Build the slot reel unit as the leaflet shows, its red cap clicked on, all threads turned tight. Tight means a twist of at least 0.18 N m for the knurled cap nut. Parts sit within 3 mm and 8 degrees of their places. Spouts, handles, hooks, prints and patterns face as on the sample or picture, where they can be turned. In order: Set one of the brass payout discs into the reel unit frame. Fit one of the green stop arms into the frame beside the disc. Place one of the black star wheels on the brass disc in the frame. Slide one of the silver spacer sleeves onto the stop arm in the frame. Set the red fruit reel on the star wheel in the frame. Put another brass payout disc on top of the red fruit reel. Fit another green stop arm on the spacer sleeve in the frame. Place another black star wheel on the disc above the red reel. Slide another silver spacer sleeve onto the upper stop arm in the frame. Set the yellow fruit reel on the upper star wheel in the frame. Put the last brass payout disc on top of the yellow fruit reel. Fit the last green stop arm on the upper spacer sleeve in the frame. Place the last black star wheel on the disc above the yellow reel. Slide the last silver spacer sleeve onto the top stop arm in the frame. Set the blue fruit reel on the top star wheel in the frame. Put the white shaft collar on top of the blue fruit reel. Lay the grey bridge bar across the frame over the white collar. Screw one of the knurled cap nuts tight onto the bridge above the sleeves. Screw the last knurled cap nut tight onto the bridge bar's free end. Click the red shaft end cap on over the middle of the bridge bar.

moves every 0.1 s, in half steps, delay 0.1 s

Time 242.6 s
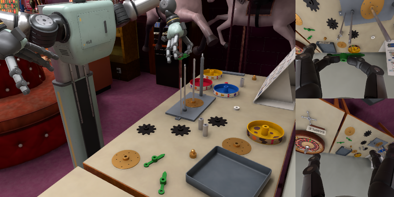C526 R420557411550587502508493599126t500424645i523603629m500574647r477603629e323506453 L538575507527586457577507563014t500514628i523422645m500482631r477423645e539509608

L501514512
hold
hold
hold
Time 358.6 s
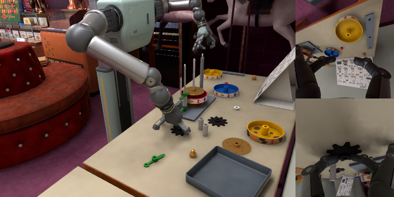C526 R531645471538586533442494581027t500477629i523603629m500521631r477600631e440540458 L594603637519587453587508549041t500530629i523397629m500471630r477397629e531541726

Rm500495500
Rt500502500m500495500
Rt500501499i500499501m500495497r500502498
Rt500508496i500495504m500484491r500499500
Rt500514491i500494505m500476483r500497503
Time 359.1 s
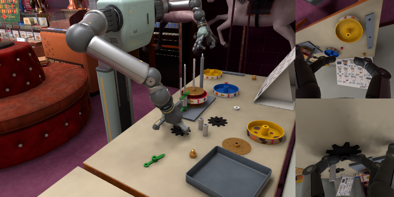C526 R531645471538586534442493581020t500479629i523603629m500517631r477600632e440540458 L594603637519587453587508549041t500530629i523397629m500471630r477397629e531541726

Rt500515491i500494505m500476483r500494504
Rt500515492i500494505m500476485r500494504
Rt500512494i500494505m500480489r500493505
Rt500513493i500494505m500478487r500493504
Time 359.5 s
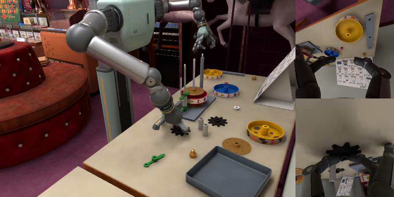C526 R531645471537586534442493581019t500480628i523597634m500516630r477592637e440540458 L594603637519587453587508549041t500530629i523397629m500471630r477397629e531541726

Rt500515492i500494505m500475484r500493504
R500498500t500518490i500494505m500472480r500494503
R500488500i500492505r500493503
R500472500t500519489m500471479r500493503
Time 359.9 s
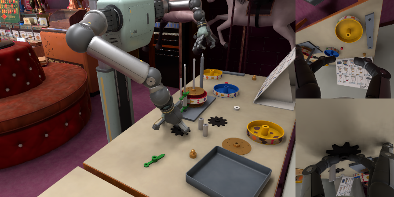C526 R530645471537586534442493581019t500480629i523595636m500516631r477585642e441540458 L594603637519587453587508549041t500530629i523397629m500471630r477397629e531541726

R500454500r500494503
R500438504t500516491i500501500m500475483r500495502
R499420510t500512494i500502499m500480488r500496502e480466502
R501408514t500513493i500503498m500478486r500498501e478462502
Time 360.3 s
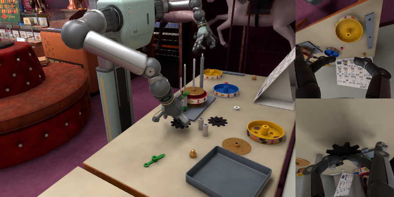C526 R531634471538586534442493581018t500480629i523586642m500516631r477577645e437537458 L594603637519587454587508549041t500530629i523397629m500471630r477397629e531541726

R501400516t500515491i500502499m500475483e478464504
R501396518502500500500t500517490m500473481r500501500
R503396518t500519488m500471478
R501398518
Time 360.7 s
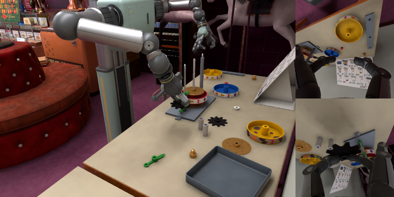C526 R531612475538586534443493582018t500480629i523588641m500516631r477577645e431529459 L594603637519587453587508549041t500530629i523397629m500471630r477397629e531541726

R501396518
R500396520e494466505
R506400529500502500500e500464506
R511404537500504500500e506468504
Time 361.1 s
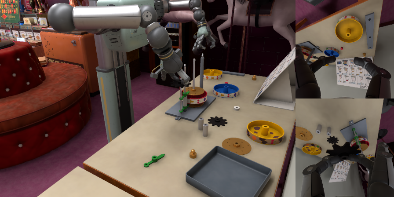C526 R531590479538586533443494582018t500480629i523588641m500516631r477577645e428523460 L594603637519587454587508549041t500530629i523397629m500471630r477397629e531541726

R519422556502510500500e516468505
R528442573502516500500
R535464585500520500500
R539484590500524500500
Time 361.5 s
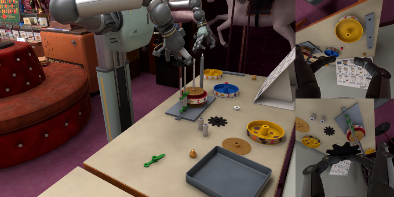C526 R536575492541586530451493587018t500480629i523588641m500516631r477577645e431516461 L594603637519587454587508549041t500530629i523397629m500471630r477397629e531541726

R540494594500524500500
R538496593500524500500e570466508
R539496591502524500500e577462514
R537496587502524498500e583462521
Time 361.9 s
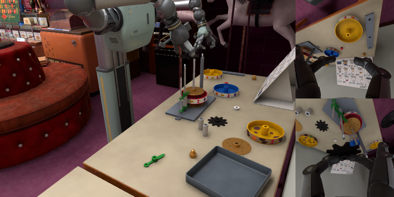C526 R545574513545587521468493594018t500480629i523588641m500516631r477577645e444510462 L594603637519587454587508549041t500530629i523397629m500471630r477397629e531541726

R530498575500520498500
R523500560500516500500
R511508535502510500500
R505512516
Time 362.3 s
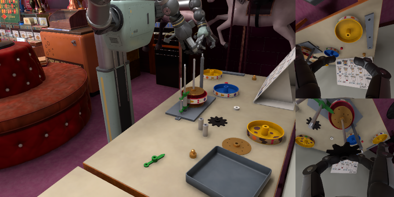C526 R551575528547587515481493598018t500480629i523588641m500516631r477577645e461503467 L594603637519587453587508549041t500530629i523397629m500471630r477397629e531541726

R500508504
hold
hold
hold
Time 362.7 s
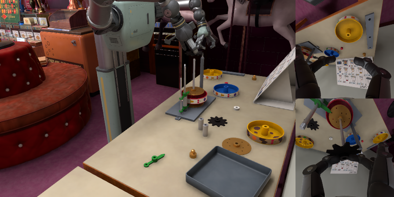C526 R552576529548586515482492598018t500480629i523588641m500516631r477577645e464503468 L594603637519587454587508549041t500530629i523397629m500471630r477397629e531541726

R498506502
R498516502
R498520500
R498516500
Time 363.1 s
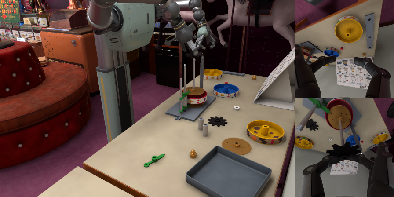C526 R552579530548586516482492598018t500480629i523588641m500516631r477577645e465504467 L594603637519587453587508549041t500530629i523397629m500471630r477397629e531541726

R498508500
hold
R496498500498502500500
R496498500
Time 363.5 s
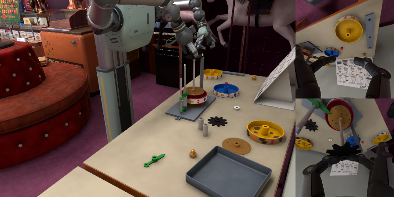C526 R553581530548586515482492598018t500480629i523588641m500516631r477577645e466505467 L594603637519587453587508549041t500530629i523397629m500471630r477397629e531541726

R496498500500500500500
hold
hold
R498496498
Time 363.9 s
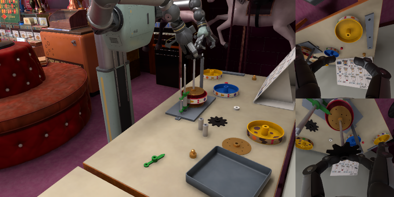C526 R552581530548587515483493598018t500480629i523588641m500516631r477577645e466505467 L594603637519587453587508549041t500530629i523397629m500471630r477397629e531541726

hold
R498500500
R496506500
R496508500
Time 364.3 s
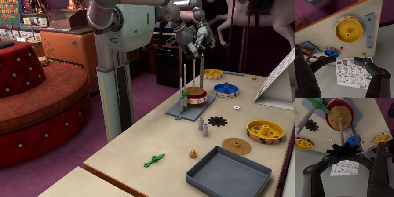C526 R553581530548587515483493598018t500480629i523588641m500516631r477577645e466505467 L594603637519587453587508549041t500530629i523397629m500471630r477397629e531541726

R496508498
R498508500
R498508500
R496508500
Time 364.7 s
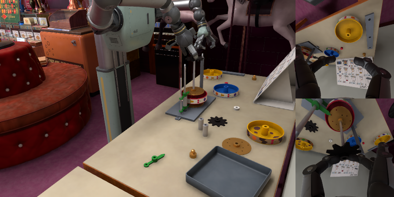C526 R553583530548587515483493598018t500480629i523588641m500516631r477577645e467507467 L594603637519587453587508549041t500530629i523397629m500471630r477397629e531541726

R496508498
R498506498
hold
hold
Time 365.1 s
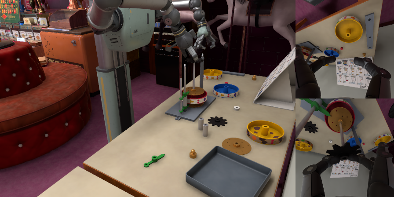C526 R553585530548587515483493598018t500480629i523588641m500516631r477577645e467508467 L594603637519587453587508549041t500530629i523397629m500471630r477397629e531541726

hold
R496510500
R496532500
R498560500500498500500
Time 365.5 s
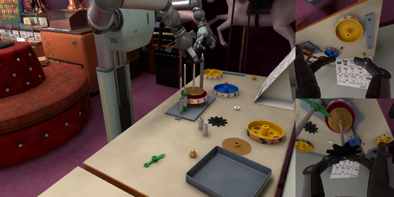C526 R553587530548586515483493598018t500480629i523588641m500516632r477577645e467508467 L594603637519587453587508549041t500530629i523397629m500471630r477397629e531541726

R498588498
R496604498500498500500
R496606500
R496594500498498500500
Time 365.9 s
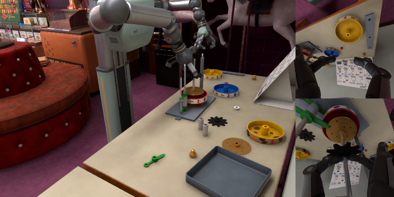C526 R553607530547587516481492598018t500481629i523588641m500517632r477577645e471520464 L594603637519587453587508549041t500530629i523397629m500471630r477397629e531541726

R494572500
R494546500
R496524498
R496512498
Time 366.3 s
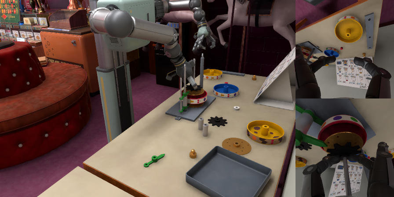C526 R553621530547587516481493598018t500481629i523588641m500516632r477577645e474531464 L594603637519587453587508549041t500530629i523397629m500471630r477397629e531541726

hold
hold
hold
R496502500502496500500
R494500498502494500500
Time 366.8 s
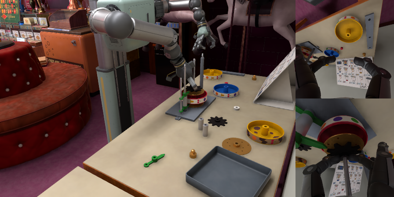C526 R553621530548586516481493598018t500481629i523588641m500517632r477577645e474532464 L594603637519587453587508549041t500530629i523397629m500471630r477397629e531541726

R494502498500492500500
R496502500500492500500
hold
hold
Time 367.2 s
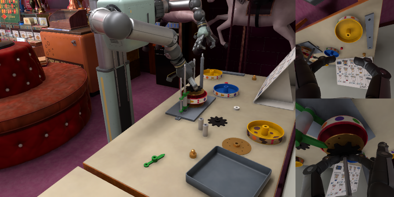C526 R553621530547586518475493597018t500481629i523588641m500517632r477577645e473533463 L594603637519587453587508549041t500530629i523397629m500471630r477397629e531541726

hold
R498498500500500500500
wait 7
Rt500517490m500471479
Rt500508496m500484492
Rt500499500m500499500
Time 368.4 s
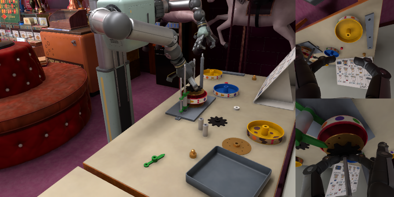C526 R553621530547586519475493597018t500481629i523588641m500517632r477577645e473533463 L594603637519587453587508549041t500530629i523397629m500471630r477397629e531541726

Rm500501500
Rt500499500
Rt500499500m500501500
Rt500498500m500501500
Rt500494500i500502499m500506499r500503499
Rt500492500i500507495m500509499r500514493
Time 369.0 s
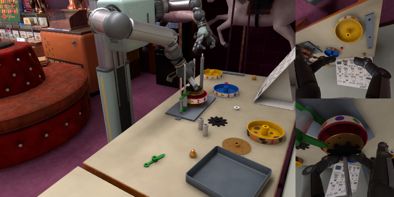C526 R553621530547586519475493597023t500478629i523588641m500519632r477577645e473533463 L594603637519587453587508549041t500530629i523397629m500471630r477397629e531541726

Rt500495500m500507499r500517490
Rt500498500i500511492m500503499r500516489
Rm500500499r500512491
Ri500508493r500509493
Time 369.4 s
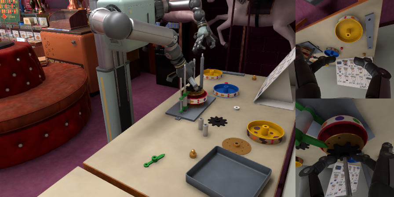C526 R553621530547586519475493597035t500473629i523596635m500526631r477594636e473533463 L594603637519587453587508549041t500530629i523397629m500471630r477397629e531541726

Rm500499500r500506495
hold
hold
Rr500501499
R496492500
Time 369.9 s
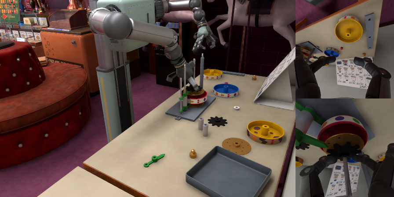C526 R553621530547586519475493597034t500473629i523602629m500525631r477602630e473533463 L594603637519587453587508549041t500530629i523397629m500471630r477397629e531541726

R496480500
R496460498
R498438498
R498418500
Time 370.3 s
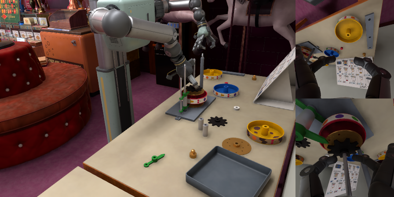C526 R553617530547586519475493597034t500473629i523602629m500525631r477602629e472530463 L594603637519587453587508549041t500530629i523397629m500471630r477397629e531541726

R498404500e489438507
R498396500e485434509
R500394500502500500500e483440511
R498412500e485452511
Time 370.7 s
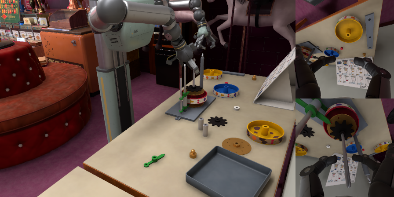C526 R553597529547586518475493597034t500473629i523602629m500525631r477602629e468518464 L594603637519587453587508549041t500530629i523397629m500471630r477397629e531541726

R498426498
R505446492500506500500
R512470481500516500500
R523496464500526500500
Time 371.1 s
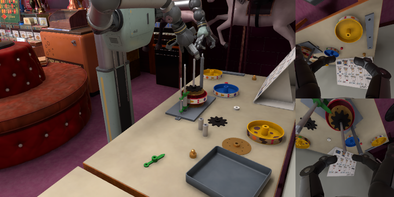C526 R553581529547586518477493597034t500473629i523602629m500525631r477602629e465509466 L594603637519587453587508549041t500530629i523397629m500471630r477397629e531541726

R537512447500536500500
R545522436500546500500
R552526426498554500500e545500516
R553528420498560500500e554498523
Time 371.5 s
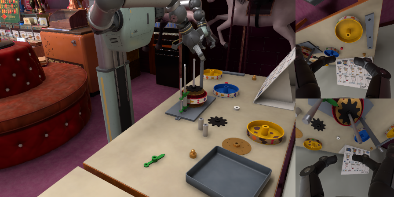C526 R561582518550587505503492600034t500473629i523602629m500525631r477602629e469509467 L594603637519587453587508549041t500530629i523397629m500471630r477397629e531541726

R549532418498562500500e556504523
R535540417498566500500
R517548415498568500500
R497558415498570500500
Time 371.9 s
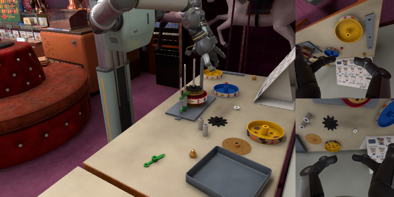C526 R573590500546587482548493587034t500473629i523602629m500525631r477602629e481510472 L594603637519587453587508549041t500530629i523397629m500471630r477397629e531541726

R476564422498566500500e537514517
R462566429498562500500e529506516
R456564430498562498500e525522510
R453566432498560500500e527526510
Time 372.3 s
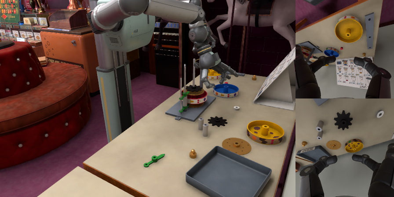C526 R570604482531587462584493553034t500473629i523602629m500525631r477602629e489514475 L594603637519587453587508549041t500530629i523397629m500471630r477397629e531541726

R453566434498558500500e531524515
R457562438498554500500e525532510
R460562445498548500500
R471554459500536500500
